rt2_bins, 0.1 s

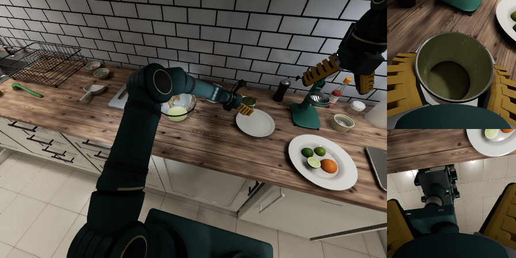R 509 -231 406, 0 0 -100, 0 -100 0, 87. L 713 -77 124, 35 -80 -48, -92 -40 0, 61. Camera 84 20 663, 61 16 -78, 26 -97 0

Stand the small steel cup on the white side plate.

0 128 128 128 128 128 128 1 130 114 119 128 128 128 104
